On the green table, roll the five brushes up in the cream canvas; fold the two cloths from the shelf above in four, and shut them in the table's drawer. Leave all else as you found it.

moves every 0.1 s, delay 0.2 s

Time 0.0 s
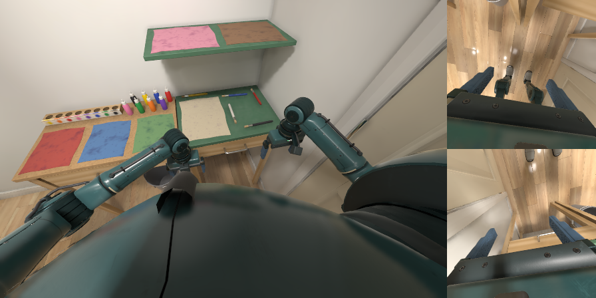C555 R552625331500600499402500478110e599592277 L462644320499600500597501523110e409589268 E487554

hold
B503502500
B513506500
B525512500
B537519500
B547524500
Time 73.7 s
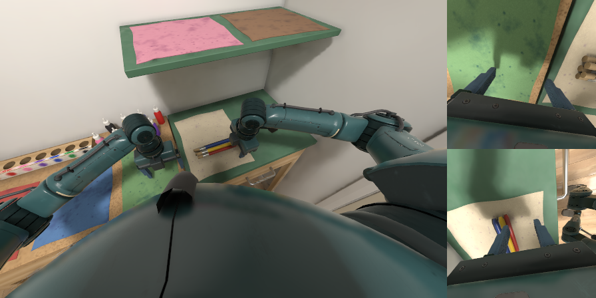C555 R513617332492598519538520410051e592567308 L447623312499600500594501534102e394582262 E487554

R501502498498500499500 L512493499500516500500
R500502498498500499500 L513494499500517500493e503492511
R500502499498500499500 L512494500500517500500e502491511
R500502498 L512495500500516500494e504494510
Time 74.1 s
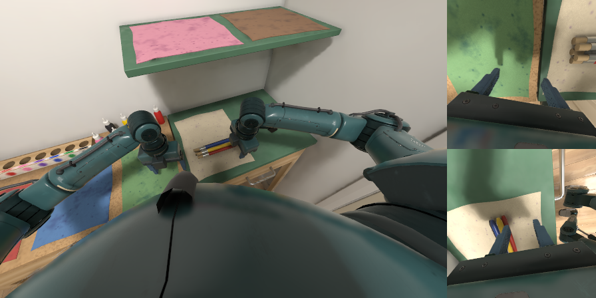C555 R513618331494599516538517409048e591567309 L452620312500600500599500513087e395580266 E487554

R501502498498500500500 L513497500500516500500
R501502498498500499500 L513498500500516500496
R500501499498500499500 L513500501500516500500
R500501498498500499497 L513501501500516499496
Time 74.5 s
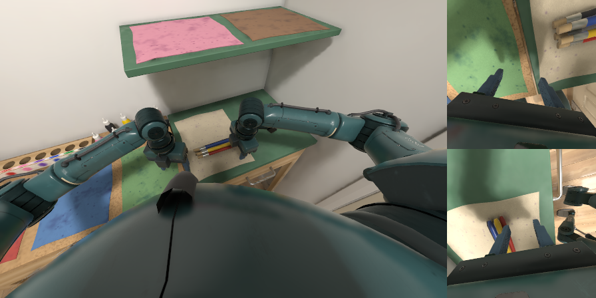C555 R514619330495599513538514409048e591567309 L457618312500600500599500489074e397577270 E487554

R501502499498500499500 L513502501500516499500
R501502498498500499500 L514502501500516500496
R501502498498500499500 L514502501500516500500
R501502498498500500500 L514503501500517500496
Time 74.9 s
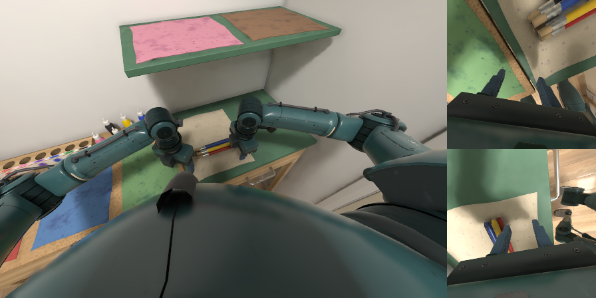C555 R514619330496599510539511408045e590568309 L463618312501600500594499465066e400576274 E487554

R501502499498500500500 L513503501500517500500
R501502499498500499500 L513502501500516500496
R500502498498500499500 L513502502500516500500
R500502498498500499500 L514502501500516500495
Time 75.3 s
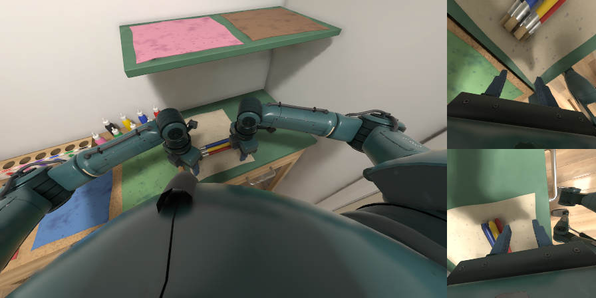C555 R514620329497600507539508408045e589568309 L469620313500600499581500441055e405576278 E487554

R501502498498500499500 L514502501500516500500
R501501498498499499497 L514502501501516500496
R500501498498499499500 L513503501501516500500
R500502499498500499500 L513502501500516499497
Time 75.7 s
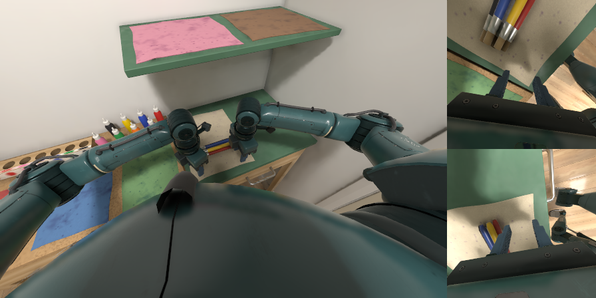C555 R514621328498600504539505408045e589568309 L475620313500600499567500426049e408575281 E487554

R500502499498500500500 L512502501500515499500
R501502499498500500500 L511502500500512500500
R501501499 L507501500500509500500
L505501501500506500500
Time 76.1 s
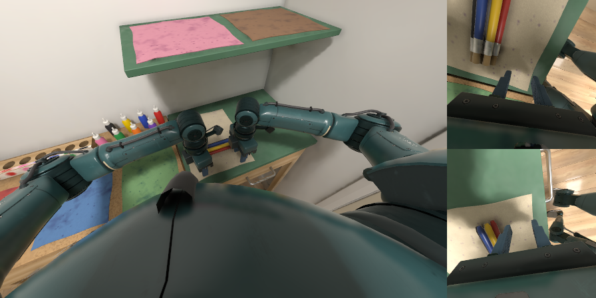C555 R515622327499600501540501408042e588568309 L481622314500600500546500411042e413574284 E487554

hold
L501500500
hold
hold
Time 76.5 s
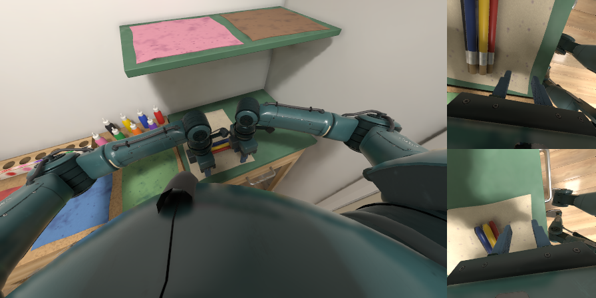C555 R515622327499600500539501408042e588569309 L482622314500600500539500408042e414574284 E487554

R500502500 L499502501
R500505501 L499504501
R499508501499500499500 L499507502
R499509501 L499509503
R499508501 L498508503
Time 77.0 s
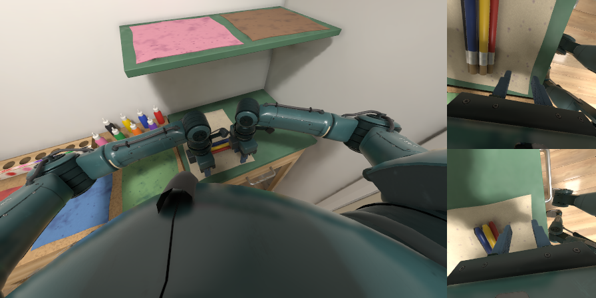C555 R515623327500600500539501408042e588569309 L482623314500600500539500408042e414574284 E487554

R500506501 L499506502
hold
R500501500 L500501500
hold
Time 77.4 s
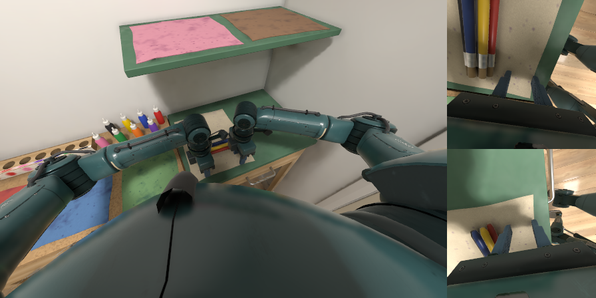C555 R514626328500600500539499408042e587570309 L482626315500600500539500408042e414575283 E487554

hold
L500501500
R500502500 L500502500
R500503500 L500503500
R500504500 L500503500
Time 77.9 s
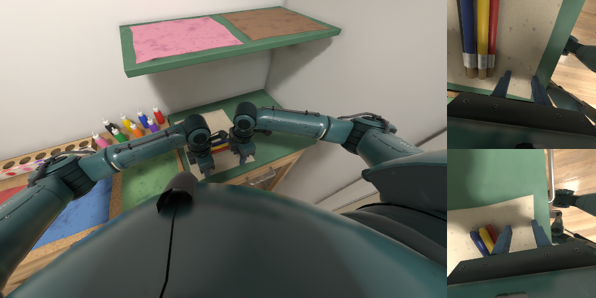C555 R514627328500600500539500408042e587570309 L482627315500600500539500408042e414575283 E487554

R500504500 L500503500
L500503500
L500504500500500500497
R500503500
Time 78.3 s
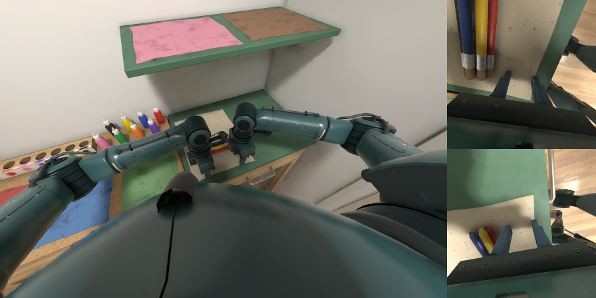C555 R514627328500600500539500408042e587571309 L482627315500600500539500408042e414576283 E487554

hold
hold
R500503500500500500495 L500503500500500500497
hold
hold
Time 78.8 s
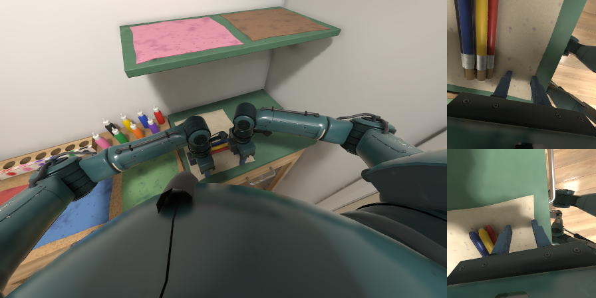C555 R514627328500600500539499408040e587571309 L482627315500600500539500408037e414576283 E487554

hold
R500503500500501500495 L499502500500500500495
hold
L499503500
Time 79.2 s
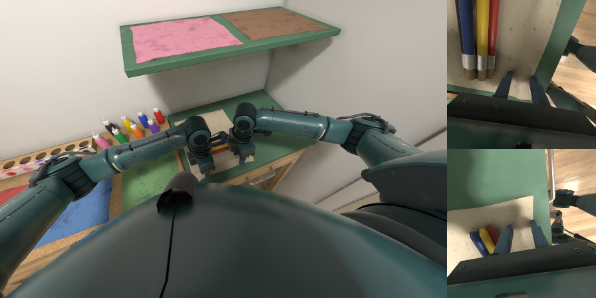C555 R514627328500600499539499408033e587571309 L482627315500600500539500408033e414576283 E487554

hold
R500503500500500500495 L499503500499500501495
hold
R500504500500500500497 L500503500500500500497
hold
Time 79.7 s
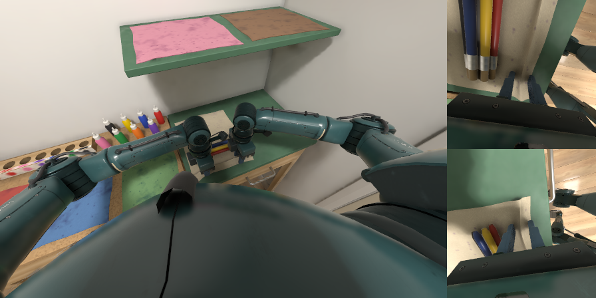C555 R514627328500600499539499408027e587571309 L482627315500600500539500408027e414576283 E487554

R500503500
hold
R500503500500500500496 L499503500500500500496
hold
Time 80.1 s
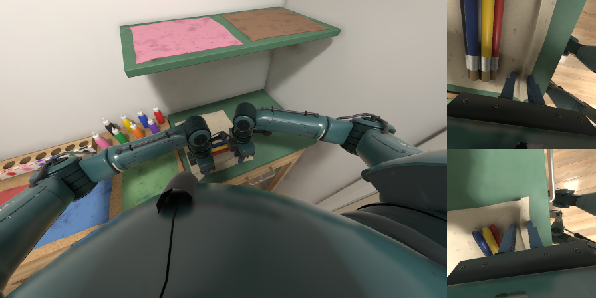C555 R514627328500600499539499408024e587571309 L482627315500600500539500408024e414576283 E487554

hold
hold
R501504501500500500495 L499503500500500501495
hold
R501503500
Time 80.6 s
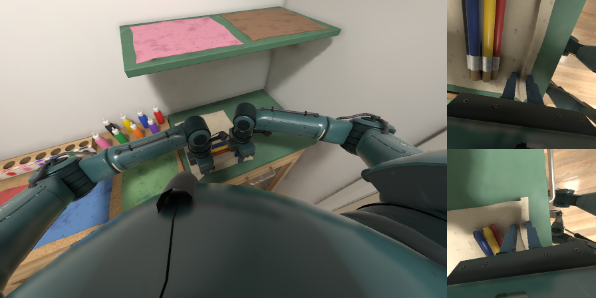C555 R514627328500600500539499408020e587571309 L482627315501600500539500408020e414576283 E487554

L499504501499500500500
R500504500500500500495 L499503501499500500495
hold
R500503501500500500497 L500503500500500500497
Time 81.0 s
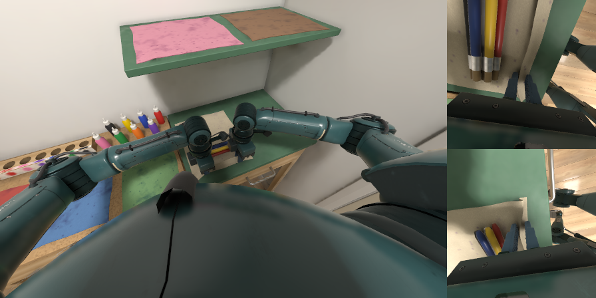C555 R514627328500600500539500408015e587571309 L482627315500600500539500408015e414576283 E487554

hold
R501503500500500500497 L499503500500500500497
R501504500
R501503500500500499505 L499504499500500500505
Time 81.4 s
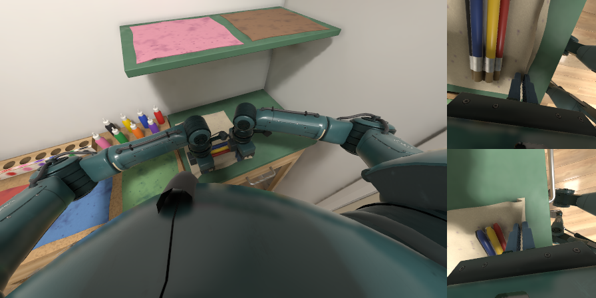C555 R514627328500600500539500408003e587571309 L482627315500600500539500408003e414576283 E487554

hold
R501504500500500500497 L499503500499500501497
R501504500500500500497 L500503500499500501497
hold
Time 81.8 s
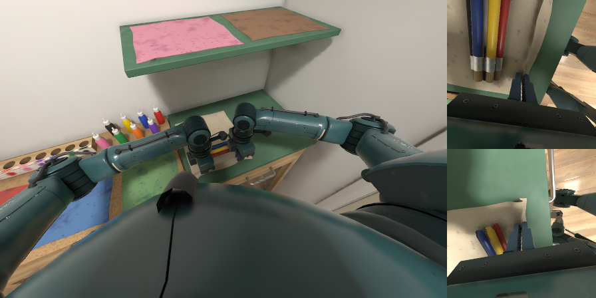C555 R514627328500600500539500408005e587571309 L482627315501600500539500408004e414576283 E487554

hold
R501503500
hold
R501504500500500500504 L499503500500500500504
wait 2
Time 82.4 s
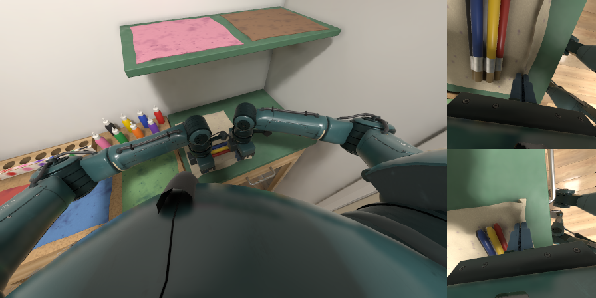C555 R514627328500600500539500408002e587571309 L482627315500600500539500408002e414576284 E487554

hold
R501503500
R501502500 L500502500500499500500
R500500500 L499500500
R500498501 L499498500
R500496501499499499500 L499496501499500500500
R499494502498499499500 L499494502
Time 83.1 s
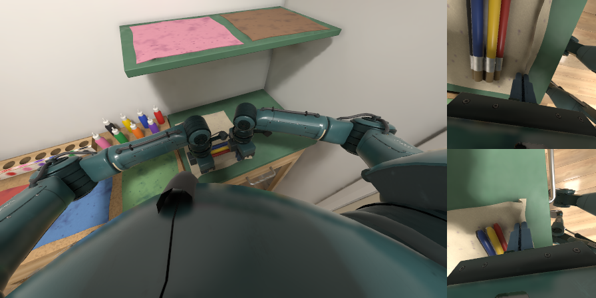C555 R514627328500600500539500408002e587570309 L482627315500600500540500408002e414576283 E487554

R499493503497500499500 L499492503498500499500
R498492504497500499500 L499491504497500498500
R498491504496500499500 L498492505496500498500
R498492506495500498500 L497492506496500498500
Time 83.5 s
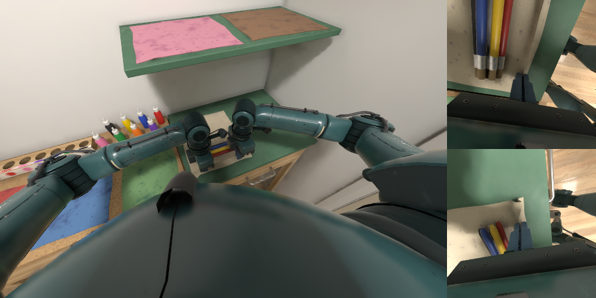C555 R514625329501600497539497408002e586570310 L481625316501600498540498408002e414575284 E487554

R498492507494500498500 L497492507495500497500
R497493507494500498500 L497493507494500496500
R497494508493501498500 L497494508493500496500
R496495508492501498500 L497494508493500496500
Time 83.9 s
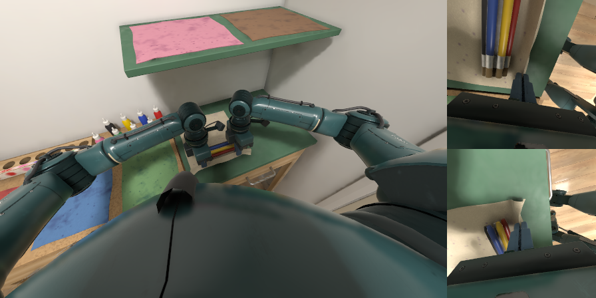C555 R513621331504599489539489409002e582568313 L480621319505599491539489409002e414573285 E487554

R496495509491500498500 L496495509493500495500
R496496509491500498500 L496497509492500495500
R496498509491500497500 L496498509492499495500
R496500509491500497500e482492508 L496499509492499496500
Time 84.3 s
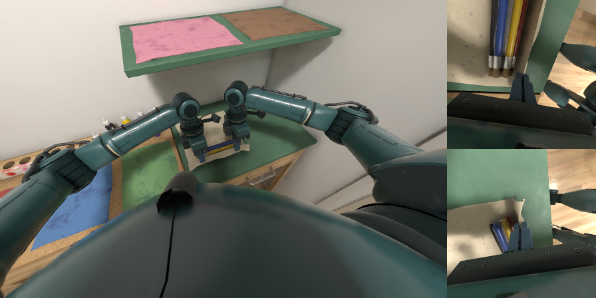C555 R512619334506598479538478410002e577567315 L479619322511598482539479410002e414572286 E487554

R496501510492500497500e482488509 L496501510492500496500
R496502510492501497500e480491508 L497502510492500495500
R497502507493501498500e484495505 L497502507493500496500
R498501505495500499500e488495504 L497502505496500497500
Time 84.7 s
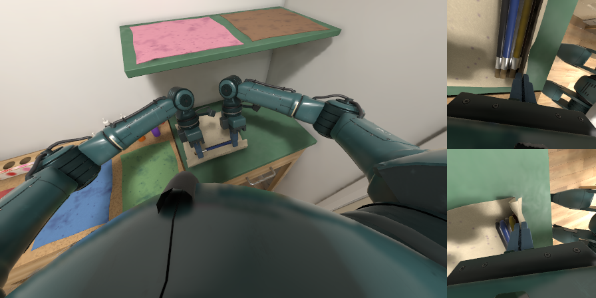C555 R510618339511593465537464414002e567564319 L477619326518593469537464414002e418571288 E487554

R499501503 L499501503498500499500
R499500501499500500500
R500500500
hold
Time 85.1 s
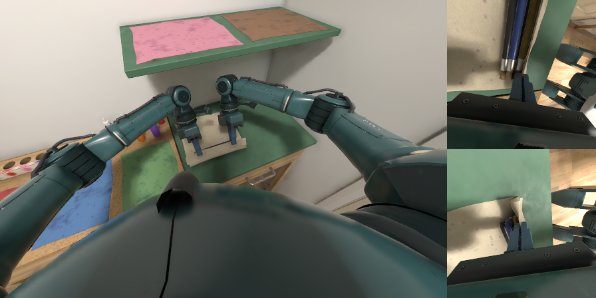C555 R509619341512590459536458417002e564562320 L476620328521591463536458417002e419571288 E487554

hold
R499500502 L499500501
R499500504 L498500503499500499500
R498499505499500499500 L498499505
R497499506 L498499506499500499500
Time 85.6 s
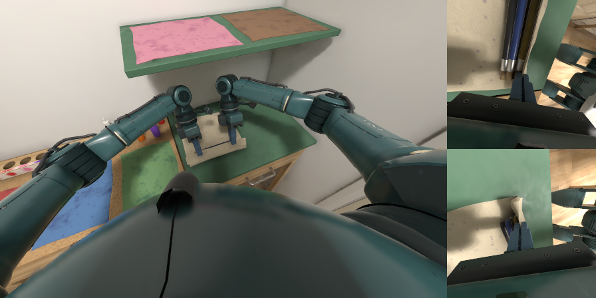C555 R509619341512590459536457417002e563562320 L476619328521591463536458417002e420570289 E487554

R497500506 L497499506
R497500506 L497499506499500500500
R498500506499501499500 L498500506499500500500
R498500506 L498500506
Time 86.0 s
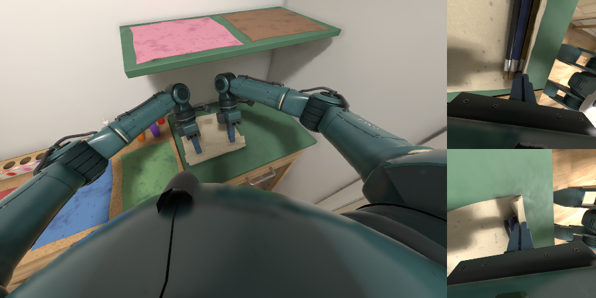C555 R507619344513590458535456417002e560561321 L475619331522590462535456417002e421569290 E487554

R498501506 L498501506499500499500
R498501505 L497501505
R498501504499500500500 L498501504
R498501503 L499500503
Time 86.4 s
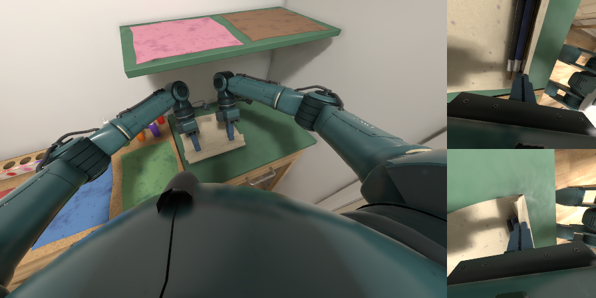C555 R507619346513589457534455417002e556561322 L474619333523589460535455418002e423568291 E487554

R499500502 L499500502
hold
hold
hold
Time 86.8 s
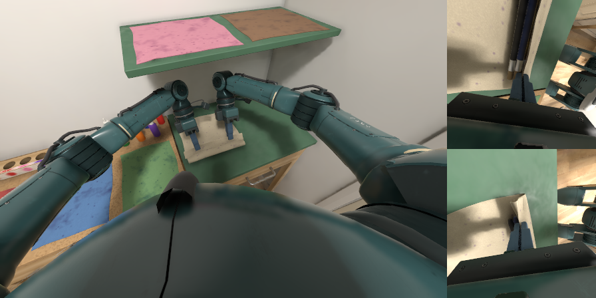C555 R506619347513589456534454418002e555561322 L473619334523589461535455418002e424568291 E487554

hold
hold
hold
hold
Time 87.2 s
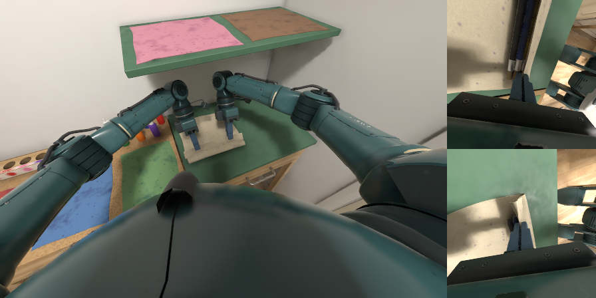C555 R506619347513589456534454418002e555561322 L473619335523589461535455418002e424568291 E487554

hold
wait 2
R499500501 L500500502
R499500503 L499501503499500500500
R498500505500499500500 L499501505
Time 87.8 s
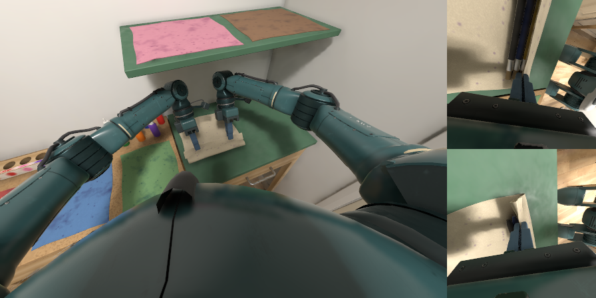C555 R506619347513589456534454418002e554561322 L473619335523589461535455418002e424568291 E487554

R498501506 L498501506
R497501506 L497500507
R497501506 L498501507
R497501506 L498501507
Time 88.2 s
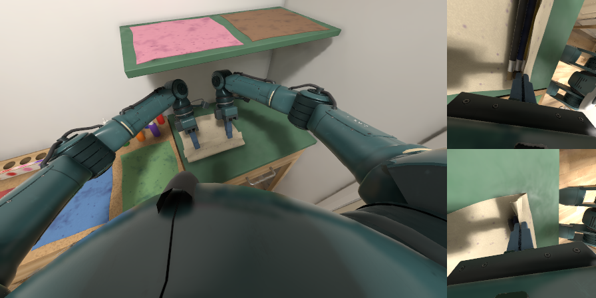C555 R505619349513589456535454418002e551560322 L472620337523589460535454418002e426566292 E487554

R498502507 L497502506
R497502507 L497502506
R497501506 L498502506
R498501505 L498501505
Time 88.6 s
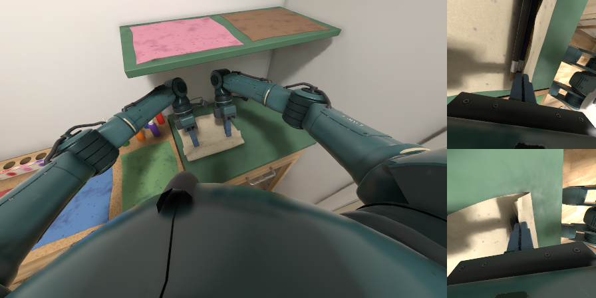C555 R504620352513589456535454418002e548559322 L471620339523589460535454418002e428565293 E487554

R499501504 L498501504
hold
R499500500
hold
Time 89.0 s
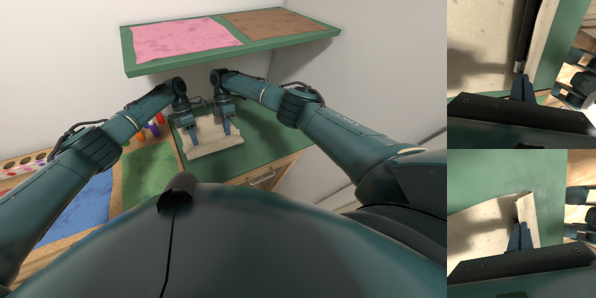C555 R503620354513589456535454418002e544559322 L470621342523589460535454418002e431564294 E487554

hold
R499501501 L499500501501500500500
R499501503501500501500 L499501503501500501500
R498501505502500501500 L498501504502500501500
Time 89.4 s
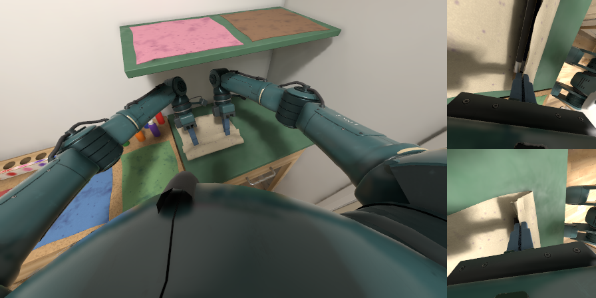C555 R503620354513589456535455418002e544559322 L471621342523589460535454418002e431564294 E487554

R498501506503500501500 L498501505503500501500
R498502506503500501500 L497502506503500501500
R498502505502500501500 L498503506502500501500
R498503505502500501500 L499503505502500501500
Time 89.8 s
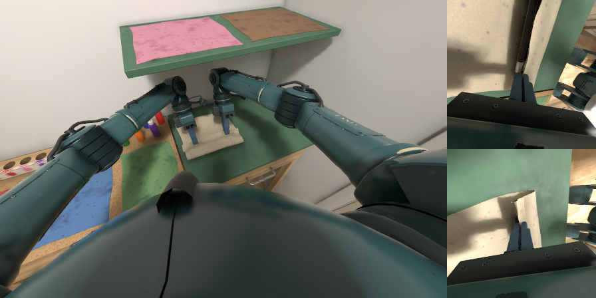C555 R502621356512590458536457417002e543558322 L470621343522590463536457417002e430563294 E487554

R498503504502500501500 L498502504502500501500
R498503503 L498502503
R499502502501500501500 L499502503501500500500
L500501502501500500500
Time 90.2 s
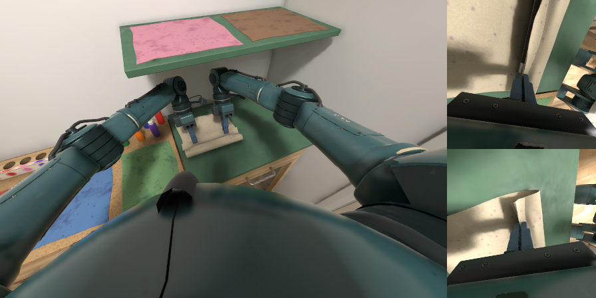C555 R501622358511592461536460416002e542558322 L469622345520592465536460416002e431563295 E487554

hold
R500500500
hold
hold
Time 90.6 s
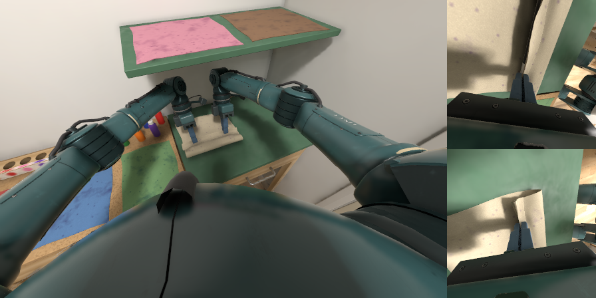C555 R501622358510592462537461415002e542558322 L469622346520592466536461415002e432563295 E487554

R500500501
R500501501 L499501501
R499502501 L499503501
R499503502501500500500 L499503502501500500500
R499503502 L499503501501500501500
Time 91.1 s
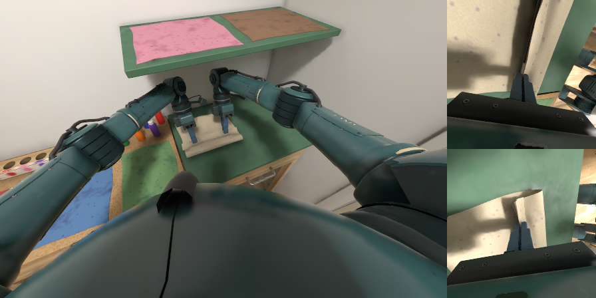C555 R501622359510592462537461415002e541558321 L468623346520592466536461415002e432563295 E487554

R500503502 L499503501
R500503502 L500503501
R500502502 L500502502
R499501501501500500500 L500501501501500500500
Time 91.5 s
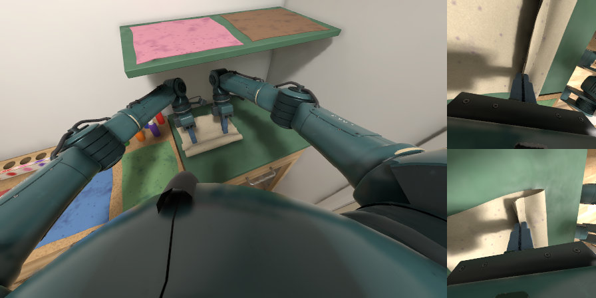C555 R501624359510592463536462415002e540559321 L468624347519592467537462415002e432563295 E487554

hold
hold
hold
R500501500500500500510 L500501501500500500510
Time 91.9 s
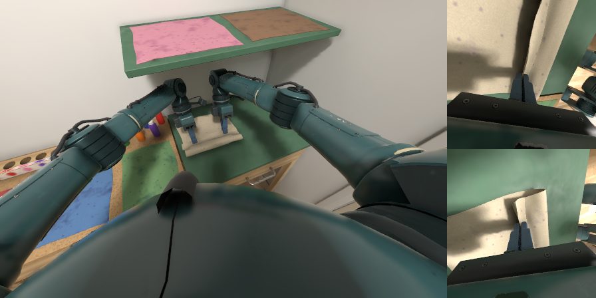C555 R501624360510593464536463415002e540559321 L468624347519593468536463415002e432563295 E487554

R500501501500501500508 L500501501500500500508
L499500502
R499500502501500501513 L499500503501500500505
R499500502 L499500503502500501500
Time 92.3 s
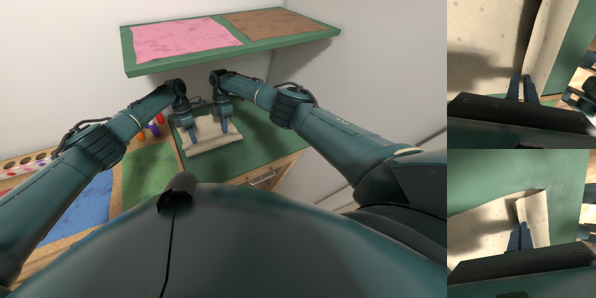C555 R501624360510593464536463414002e540559321 L468625347519593468537463415010e433563295 E487554

R499500503502500501517 L499500503502500501508
R498499503502500501500 L499499503502500501500
R499498504502500501509 L499498504502500501503
R499497504503500501500 L499497504503500501500
